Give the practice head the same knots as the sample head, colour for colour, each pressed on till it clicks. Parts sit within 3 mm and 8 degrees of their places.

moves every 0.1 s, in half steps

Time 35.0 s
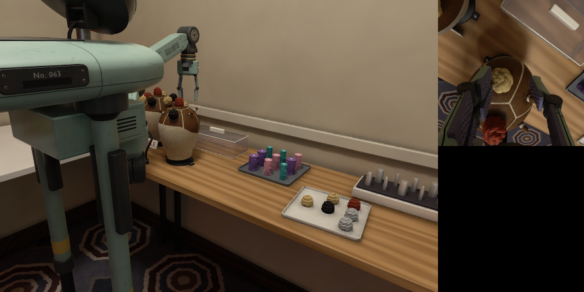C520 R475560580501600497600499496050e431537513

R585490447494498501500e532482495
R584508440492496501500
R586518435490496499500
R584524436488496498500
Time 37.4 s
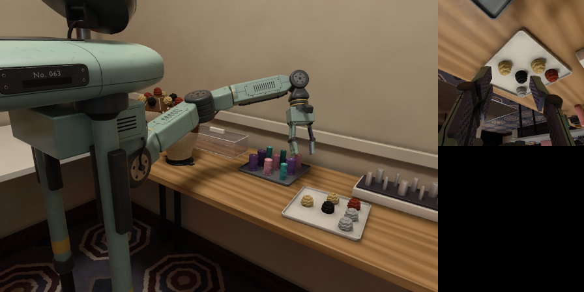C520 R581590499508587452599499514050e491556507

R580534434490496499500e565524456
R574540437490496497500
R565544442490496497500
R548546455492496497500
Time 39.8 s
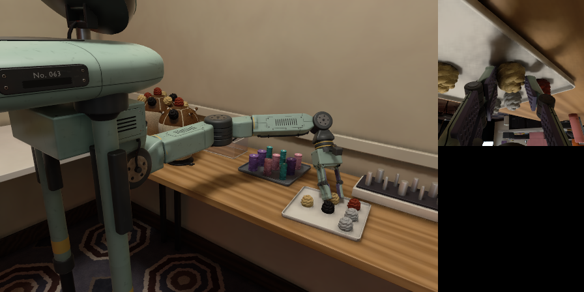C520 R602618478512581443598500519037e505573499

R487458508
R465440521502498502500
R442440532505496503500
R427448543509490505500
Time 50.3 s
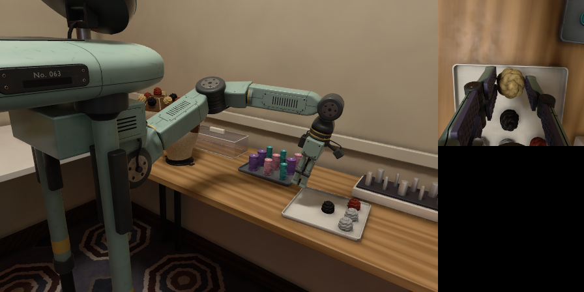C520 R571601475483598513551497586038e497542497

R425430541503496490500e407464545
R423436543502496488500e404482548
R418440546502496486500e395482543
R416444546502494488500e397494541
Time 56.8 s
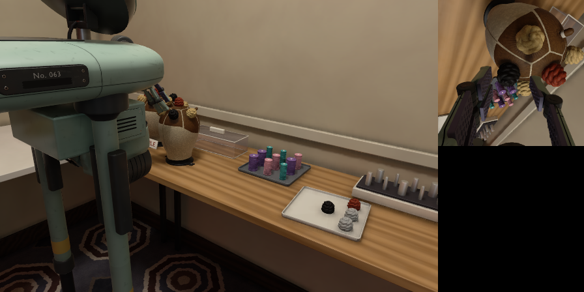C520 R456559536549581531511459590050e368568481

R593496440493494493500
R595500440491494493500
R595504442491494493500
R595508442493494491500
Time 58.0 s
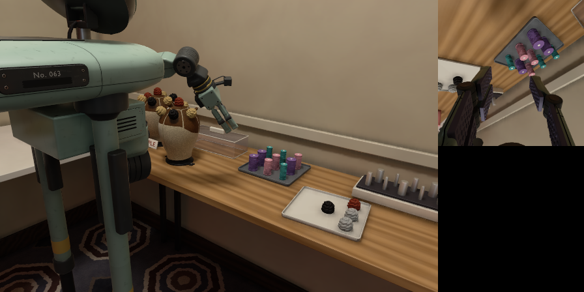C520 R516566500556579526492475596050e396540500

R593524444493494493500e613516573
R595526444491494491500e620512560
R595530442491494491500e620510550
R589530447493494493500e616506534
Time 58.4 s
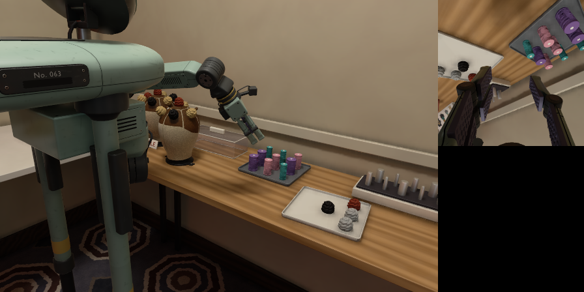C520 R536572488559577523486481597050e420542513

R589532445493494493500e623516529
R589536447493494493500e622522521
R591540447493494491500e619516509
R589544447493492491500
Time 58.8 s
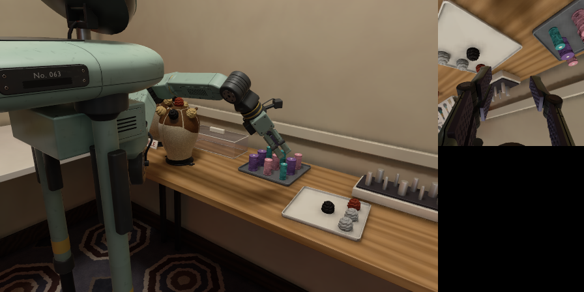C520 R555580477561576522481487597050e446545517

R587548447493492493500
R584552450493494493500
R582556454493494491500
R577560461491494491500
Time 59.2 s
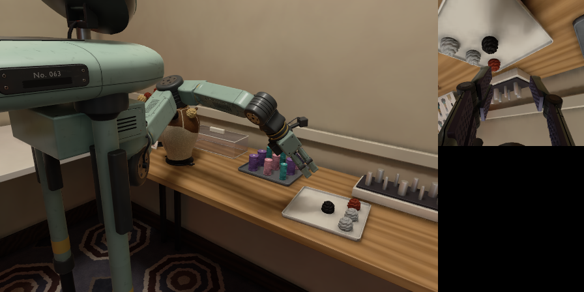C520 R573591466564574522475494597050e468546514

R570564466493494493500
R557562476493496495500
R539552488495496497500
R522534499497498496500
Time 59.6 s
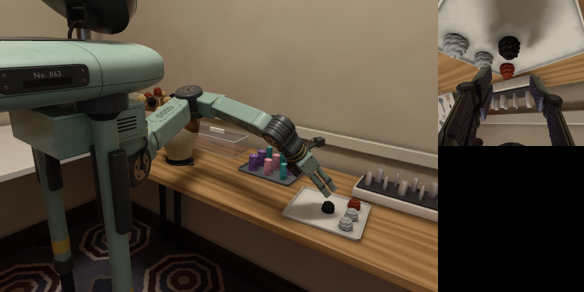C520 R586603460566573521471499596050e481553512

hold
hold
hold
hold
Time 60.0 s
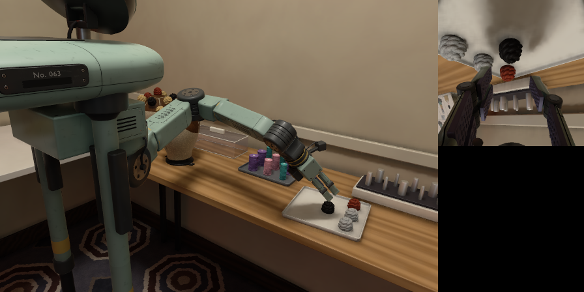C520 R587605460567572520471500596050e482555512

R508524503
R519548505
R521556507
R517546506
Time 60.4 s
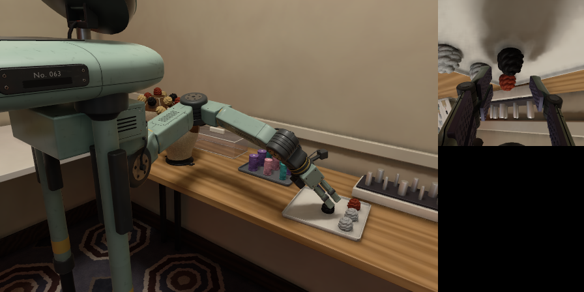C520 R590613461566572520471500596050e484559512

R510532503
R506522501500500500476
R502512502
R500504500
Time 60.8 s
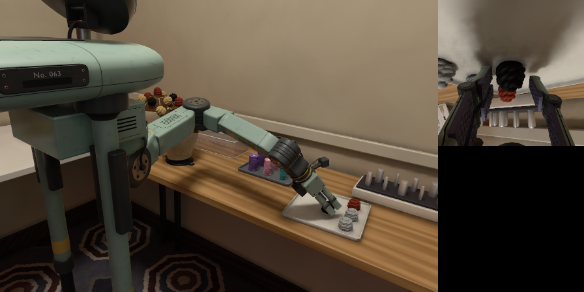C520 R591618462567572520471500596046e486563512

hold
hold
hold
hold
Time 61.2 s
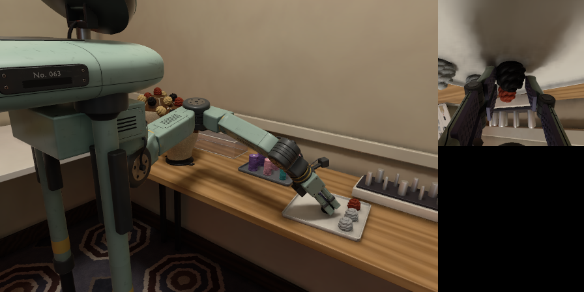C520 R591618462567572520471500596038e486563512

hold
R497478505
R492456511
R474440530500498502500
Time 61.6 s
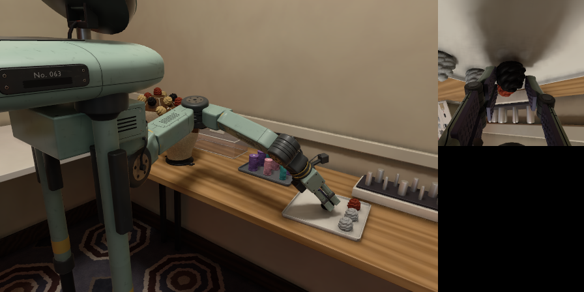C520 R590614463567572520471500596037e484560512

R456436549499496504500e440456517
R443442567499496510500
R434450574500494514500
R432460576501490518500
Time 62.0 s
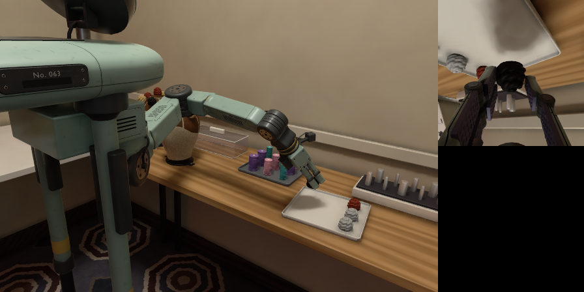C520 R579601475562576522468498595037e469552516

R428462579501488518500
R428464579501488520500
R426464579501488520500
R428464577501488520500e442496506
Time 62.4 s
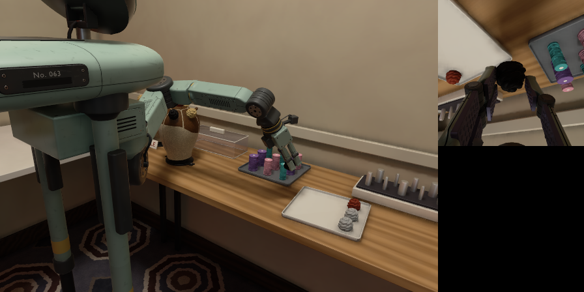C520 R564593491549583527461494592037e454546517

R427464581501488520500e449512509
R427466581501488520500e450506505
R428468579501488520500
R426466579501488520500
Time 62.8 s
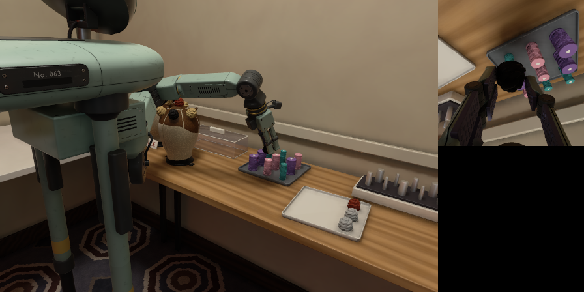C520 R548586508535589531455487588037e442547518

R428466577499490518500
R426466579499490518500
R428468579498490516500
R427466581498490516500
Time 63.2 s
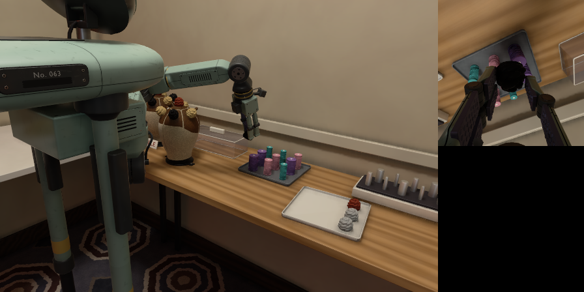C520 R532578525521593531450483585037e432543516

R430468579496490517500
R430468579496490517500
R429468581496492517500
R431468581496492517500
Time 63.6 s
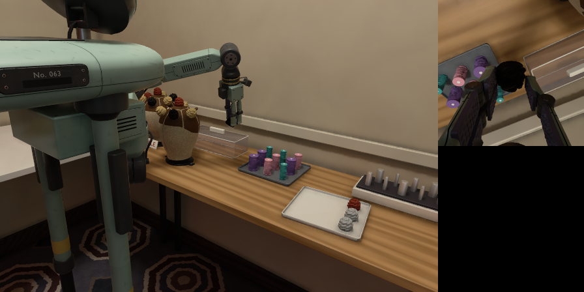C520 R517572541508595529447480582037e426540513

R431468581498492516500
R431466583498492516500e501488494
R433466582498492516500
R437466580498492516500
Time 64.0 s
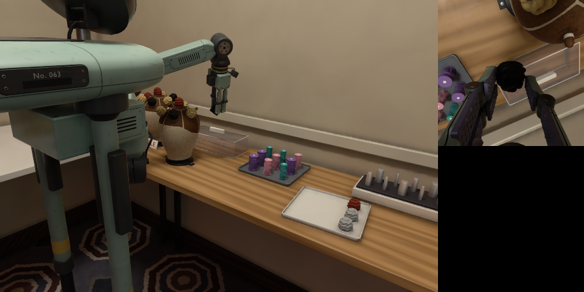C520 R502565558496596526445476580037e426538512

R443468571498494516500
R453482551500494514500
R464498533501496510500
R480504515
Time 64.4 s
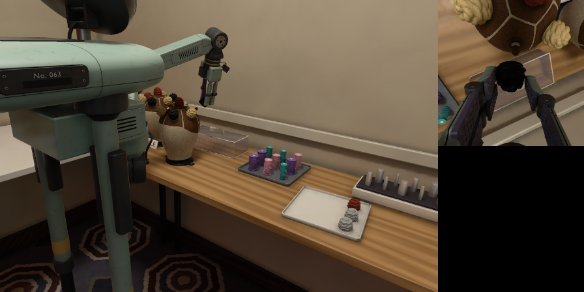C520 R492561569485596524444472578037e428535511

hold
hold
hold
R492512497
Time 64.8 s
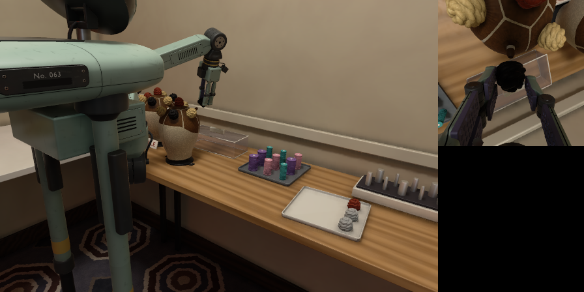C520 R491561570485596525445471578037e428535511

R483522494
R479524493
R479522493
R481522495
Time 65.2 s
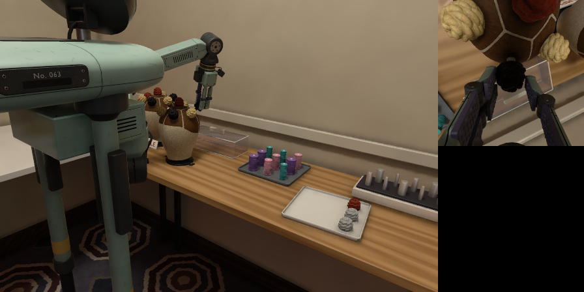C520 R487565569485596525445471578037e422537511

R481524497
R486522498
R488522500498498502500
R490524499
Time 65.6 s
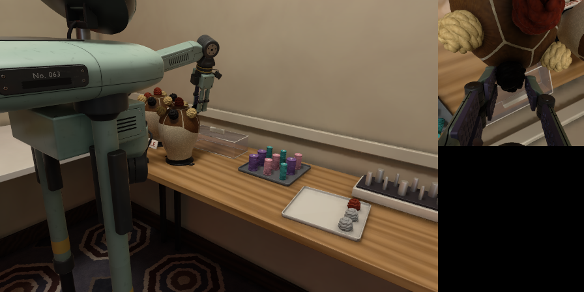C520 R485567568486595526445470578037e419538510

R490526499496498503500
hold
hold
R496512501
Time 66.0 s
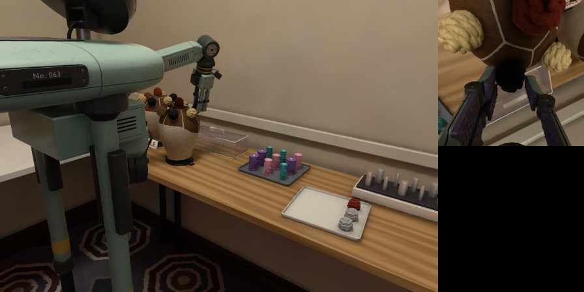C520 R485567568486595527444470578037e419538510

R502500502
R504498501
hold
R502496500
hold
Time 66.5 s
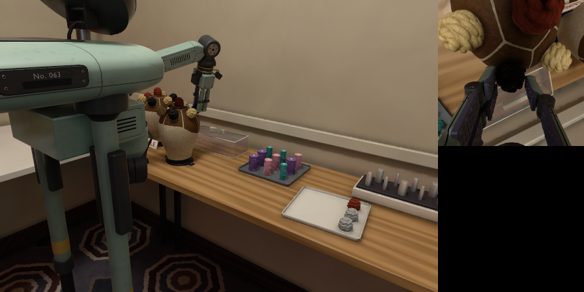C520 R485567568484596525444471578037e420538510

hold
R502496502500500500513
hold
hold
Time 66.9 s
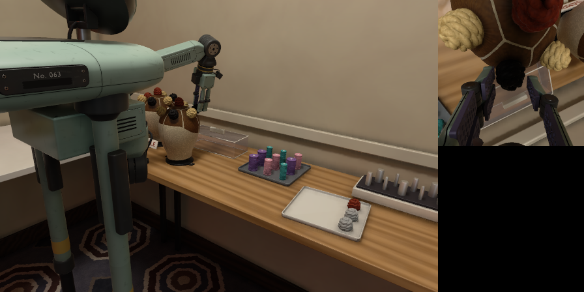C520 R485567568484596525444471578046e421537511

R502500500
hold
hold
R508492497
R521476491
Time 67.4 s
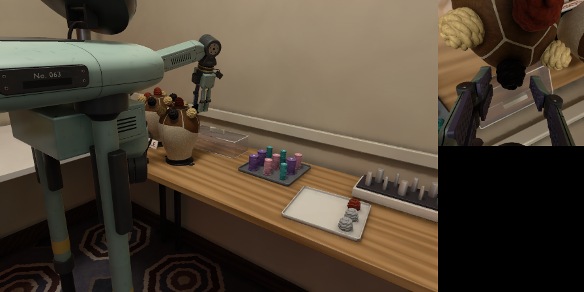C520 R486566568484596524444471578050e421537511

R543474478
R565484458500502498500
R579502442
R583516434497504496500
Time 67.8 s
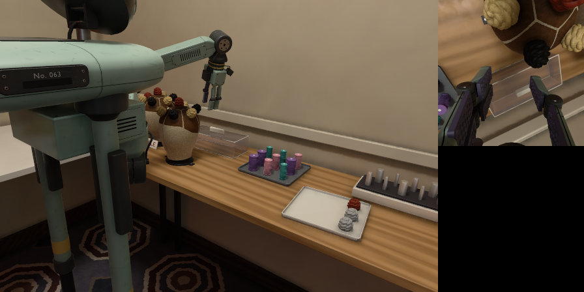C520 R498563560485596525445472578050e429534511

R581526432497506494500
R579530432497508492500e534516513
R581532430495508493500
R579532432495506493500
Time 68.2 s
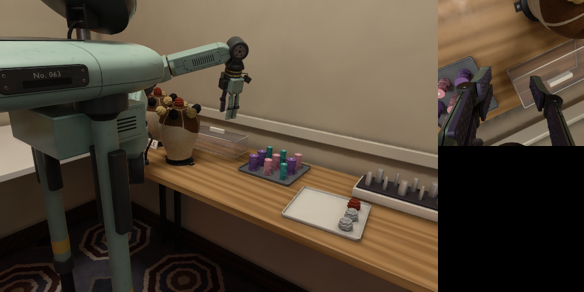C520 R516569546491597523448476582050e437537513

R581532432497506492500
R580528434497508492500
R583528432495508493500
R583528430495508493500
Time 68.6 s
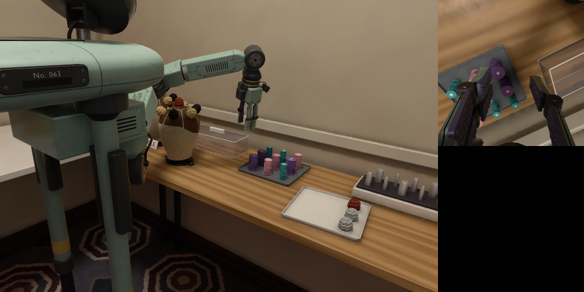C520 R533575531497598521451480585050e448539515

R581528432497508492500
R582528434497508492500
R582528434497506492500
R581528432495506493500
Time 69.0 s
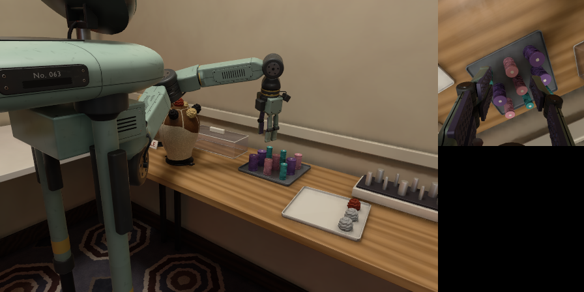C520 R551581517502598519454484588050e462541514

R583526432495508493500e569522490
R583524434497508492500
R583526432497508492500
R581526432497508492500
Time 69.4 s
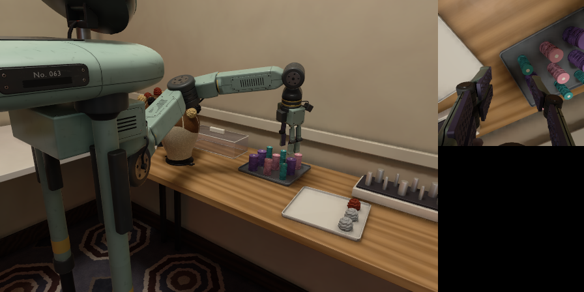C520 R569587503508598516458489590050e477545511

R583524432497508490500
R583524432497506490500
R583524432497506492500
R583524432497508492500
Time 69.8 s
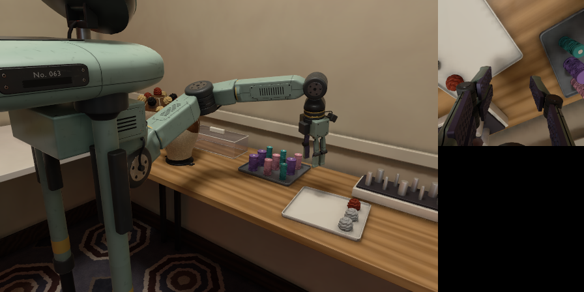C520 R586592488514598513463493592050e492548504

R583524432497508492500
R582524434497506492500
R580526434497506490500
R576528439497508490500
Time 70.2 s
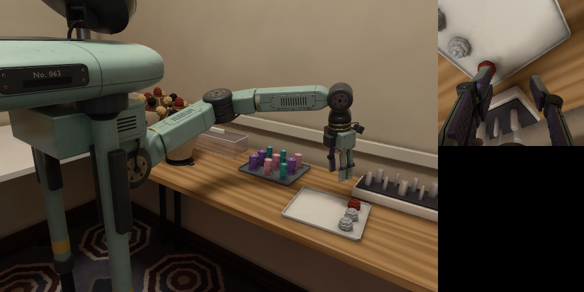C520 R604597474519598509467497594050e507552493

R560530453497506492500
R540532472497504494500
R521528489
R508514497500502498500
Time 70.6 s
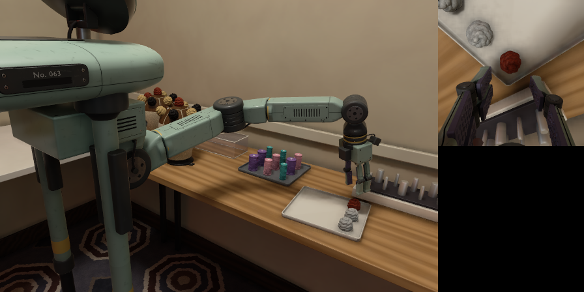C520 R614604467523597507470500595050e514557487

hold
hold
hold
R505528503
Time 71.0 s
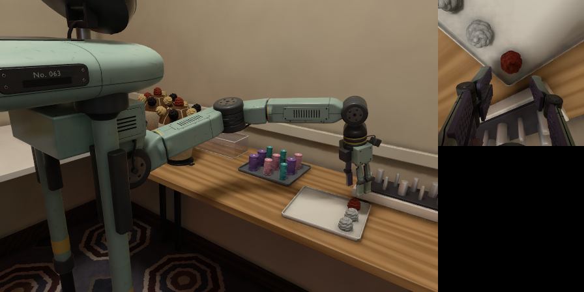C520 R614604467523597507471500596050e513557487

R508552503
R508562503
R507552503
R502538502
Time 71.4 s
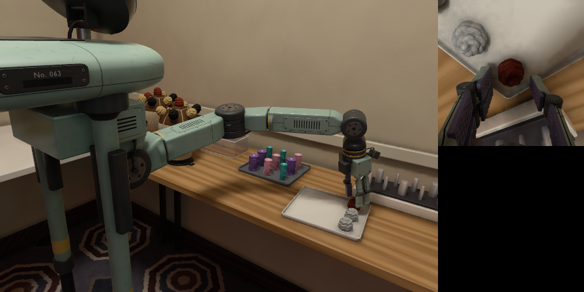C520 R615615467523597507471500596050e514562488

R502526502500500500476
R502512500
R500506500
hold
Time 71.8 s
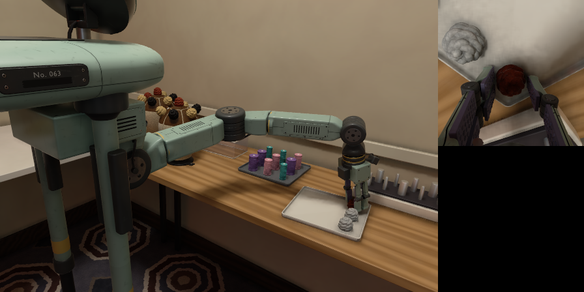C520 R616619467523597507471500596039e515564488

R500500500
hold
hold
hold
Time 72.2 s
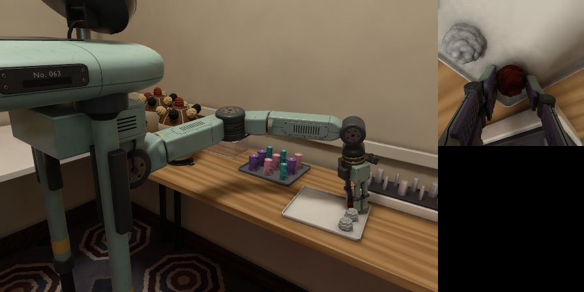C520 R616619467523597507471500596038e515564488

hold
R496476503
R491452505
R476426516
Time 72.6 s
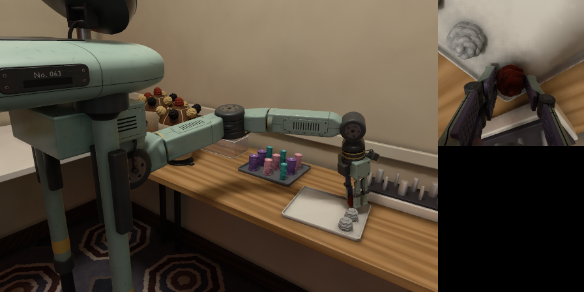C520 R615616468523597507471500596038e514562488

R459416526498498498500
R447412538495496497500
R437416541493494497500e439470551
R434422544492492497500e436474549
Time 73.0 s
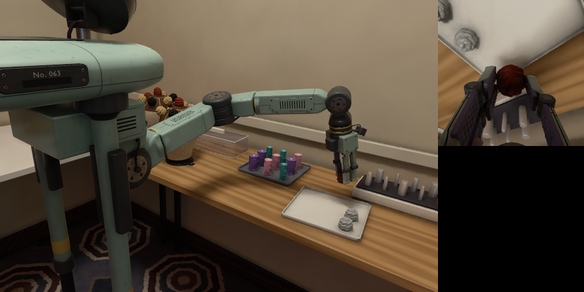C520 R604596475526596505468503595038e503553497

R428424547489490495500
R426428549487490494500
R424436551487490496500
R421440554487490496500
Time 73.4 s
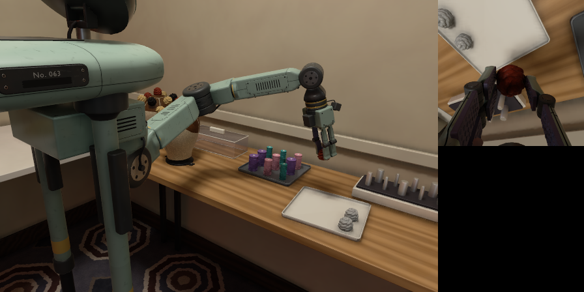C520 R589581485530595500462512592038e487548507

R417442554487490494500
R415446557487490494500
R415450557487490496500
R415456557489490495500
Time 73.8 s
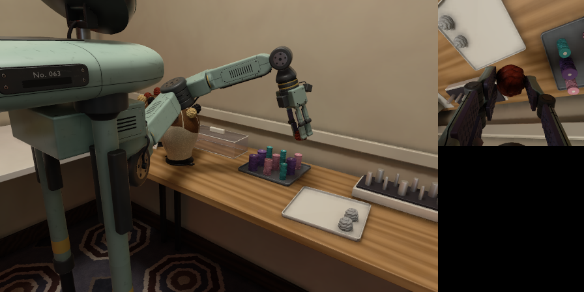C520 R571569496535593494456522587038e467547515

R413458557489490495500
R409460559487490494500e412516521
R409462559487490494500e417520516
R410466561487490494500
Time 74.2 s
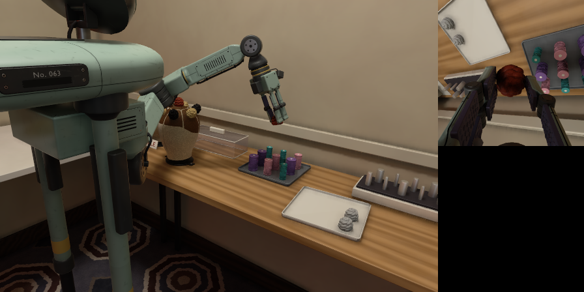C520 R552561508540591489451531582038e449549519

R410466561487490496500
R411468559489490495500
R408470562489490493500
R407472560489490493500
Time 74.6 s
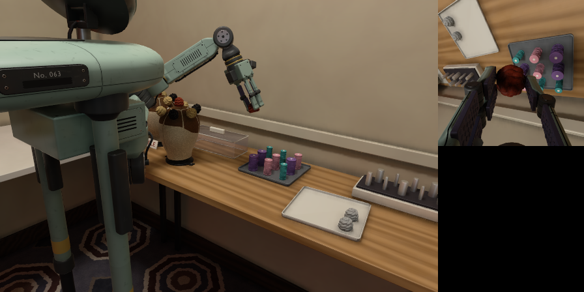C520 R532554520546588485447540575038e432553519

R407474560487490494500
R408474562487490496500e433502485
R408476562489490495500e432492479
R407476560489490493500e436496479
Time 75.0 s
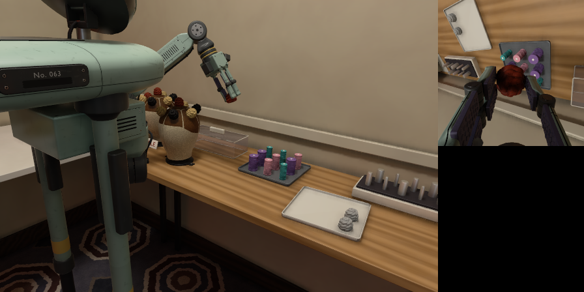C520 R512548533551584481444549567038e417554516

R407478560489490493500e440488474
R410482561489490493500e450486477
R406484562489488493500e457494480
R407490560489490493500e460490477
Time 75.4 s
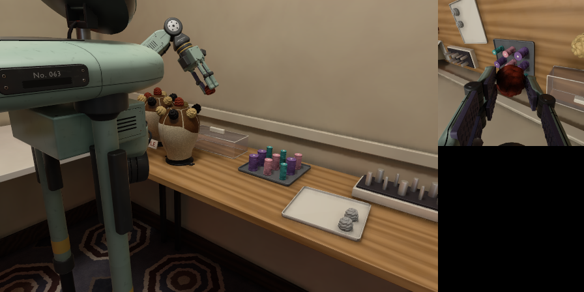C520 R492544546557579479442557558038e406552511

R406494562489490495500e469488480
R407498560489490495500e478494487
R408504562489490493500e480488485
R406514562489490493500e484492488
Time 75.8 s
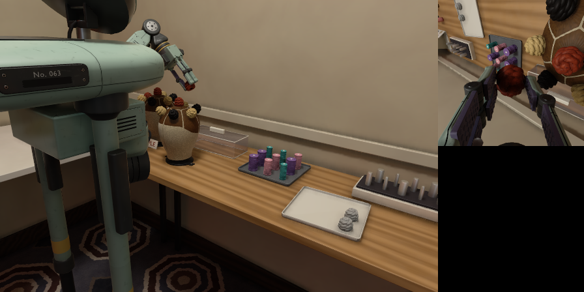C520 R472543558563574476442565549038e400550507

R407522560489490495500
R411534557489490495500
R419546554489490495500e503512504
R426558549491490495500e496514501
